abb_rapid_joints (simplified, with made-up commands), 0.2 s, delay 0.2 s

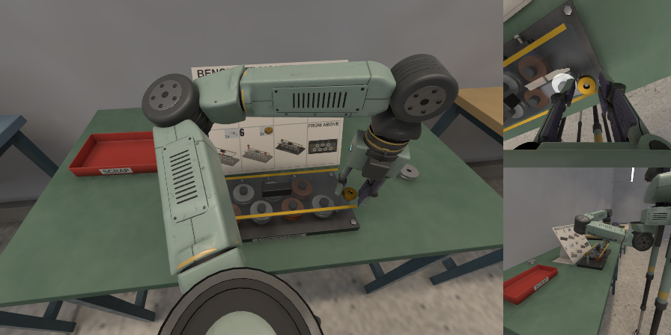R joints -18 104 69 124 67 99 -83, 474 -266 108, 0 0 -100, -46 -89 0, 38. Torso joints 618. Base. Head -7 49. Camera 234 -9 494, 66 -8 -75, -12 -99 0
MoveAbsJ [-18.3,103.9,68.9,124.2,66.7,98.8,-82.7], v10, fine, tool0;
g_MoveTo 38.2;
Set_torso [617.5];
Set_base [0.0,0.0,0.0];
Set_head [-6.9,48.6];

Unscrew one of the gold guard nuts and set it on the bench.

MoveAbsJ [-17.9,103.0,68.6,124.1,67.0,99.6,-30.1], v20, fine, tool0;
Set_base [-0.1,0.0,0.0];
